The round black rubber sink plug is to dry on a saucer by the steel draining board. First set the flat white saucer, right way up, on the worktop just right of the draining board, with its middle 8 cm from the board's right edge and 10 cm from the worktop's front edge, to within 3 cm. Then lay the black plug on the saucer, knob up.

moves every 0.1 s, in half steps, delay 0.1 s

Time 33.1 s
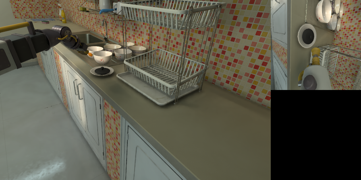C531 R437571472535559573521420556040e409544415

R499496496
R502498501502500501500
hold
R500500500
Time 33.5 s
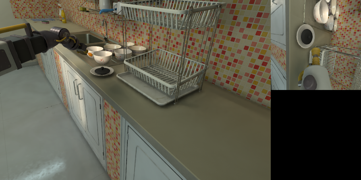C531 R437570472534557574520418554040e409545414

hold
hold
hold
hold
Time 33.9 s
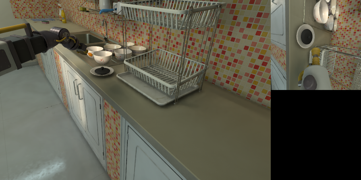C531 R436570472534557574520418554040e409545414

hold
hold
hold
hold
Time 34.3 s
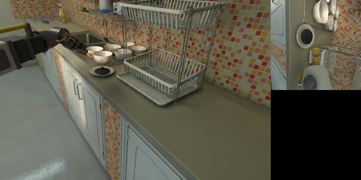C531 R436570472534557574520418554040e409545414

done
